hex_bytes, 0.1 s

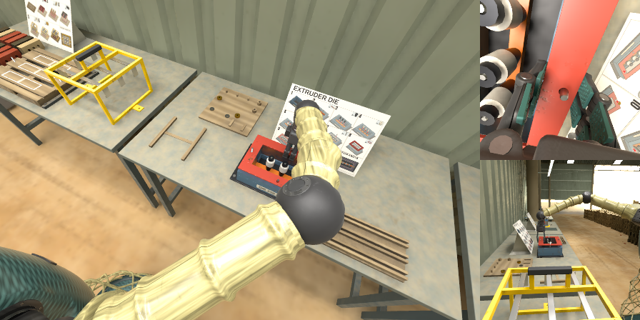R 262 759 581, 0 100 1, 44 -1 90, 42. Base. Camera 863, 4 82 57, 100 -5 0

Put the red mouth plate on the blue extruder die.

800800800800800800B6D800800800
